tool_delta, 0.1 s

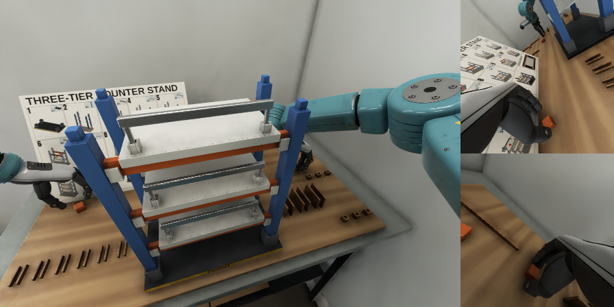R 212 430 480, 0 100 0, 97 0 22, 38, tips 15 21 124, 21 73 125, 4 74 125. L -413 403 321, 0 100 0, -75 0 -66, 38, tips 15 -20 124, 22 -73 125, 4 -73 125. Base. Head -16 38. Camera 1279, 0 61 79, 100 0 0

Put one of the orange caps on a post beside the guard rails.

R500500500500500500482t500511500i500489500m500489500 L500500500500500500501t500500500i500500500m500500500 B500500500
